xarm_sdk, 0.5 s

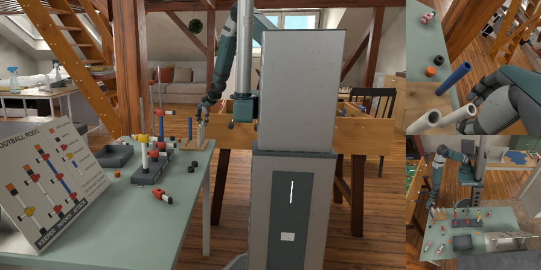R 449 379 113, 0 0 -100, 73 68 0, 34, tips 15 22 124, 21 71 125, 4 71 125. Base. Camera -1102 175 504, 95 13 -28, 13 -99 0
arm.set_servo_cartesian([448.9, 379.1, 113.0, -179.9, 0.0, 132.7])
arm.set_gripper_position(299)
arm.move_thumb(15.1, 22.2, 124.3)
arm.move_index(21.1, 71.1, 124.9)
arm.move_middle(4.4, 71.0, 125.2)
base.move(0.0, 0.0, 0.0)

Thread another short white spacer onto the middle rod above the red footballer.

arm.set_servo_cartesian([449.3, 378.9, 73.0, -180.2, -0.1, 132.8])
arm.set_gripper_position(178)
arm.move_thumb(15.3, 30.0, 124.3)
arm.move_index(21.1, 65.7, 124.9)
arm.move_middle(4.5, 62.0, 125.2)
